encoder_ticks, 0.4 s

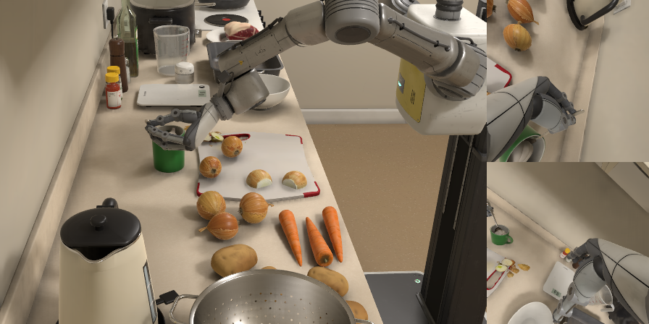R joints 105 67 -58 95 -94 96 -128, 582 -175 361, 0 0 -100, 100 0 0, 104, tips 9 -10 133, 25 112 135, 7 113 135, -11 113 131. L joints 114 53 -124 99 -139 53 63, 792 254 148, 97 -22 -3, -13 -67 73, 0, tips 17 -42 134, 26 -55 135, 6 -55 135, -11 -54 132. Torso joints 670. Camera 700 1596 754, -8 -89 -46, -100 7 3
3240,2811,1390,3130,983,3137,587,104,9,-10,133,25,112,135,7,113,135,-11,113,131,3348,2651,640,3169,463,2656,2769,0,17,-42,134,26,-55,135,6,-55,135,-11,-54,132,670

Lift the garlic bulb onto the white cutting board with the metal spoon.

3240,2811,1390,3130,983,3138,586,104,9,-10,133,25,112,135,7,113,135,-11,113,131,3334,2657,650,3162,472,2638,2774,1,18,-75,118,20,-37,126,5,-45,130,-11,-48,129,670
